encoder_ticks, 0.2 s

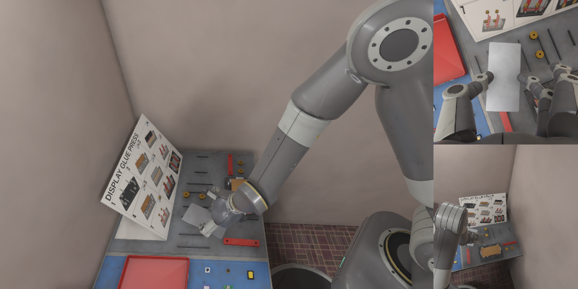R joints -5 36 15 135 25 -25 73, 532 170 101, 47 17 -87, 33 -94 0, 49, tips 0 -38 176, 30 98 175, 0 35 178, -30 95 177. Torso joints 842. Base. Camera 274 421 810, 49 -53 -70, -72 -70 3
1986,2457,2221,3583,2333,1769,2879,49,0,-38,176,30,98,175,0,35,178,-30,95,177,842,0,0,2048

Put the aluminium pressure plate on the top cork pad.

1934,2441,2159,3600,2482,1743,2921,34,0,-24,173,30,96,176,0,14,173,-30,94,177,842,0,0,2048
